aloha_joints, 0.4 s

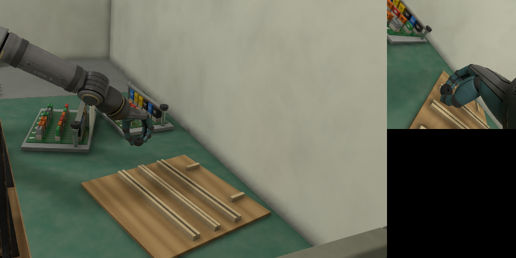R joints 72 49 53 89 0 23 -52, 567 -225 101, 19 4 -98, 97 17 19, 22, tips 13 19 104, 20 55 105, 6 54 106. Torso joints 502. Base. Camera 179 -1191 590, 46 80 -39, 88 -45 11
[1.259, 0.850, 0.917, 1.553, -0.008, 0.396, -0.908, 0.28, 0.013, 0.019, 0.104, 0.020, 0.055, 0.105, 0.006, 0.054, 0.106, 0.502, 0.000, 0.000, 0.000]

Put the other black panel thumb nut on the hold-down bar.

[0.893, 0.689, 0.730, 1.606, 0.014, 0.251, -0.614, 0.09, 0.014, 0.031, 0.101, 0.019, 0.049, 0.104, 0.005, 0.047, 0.104, 0.502, 0.000, 0.000, 0.000]
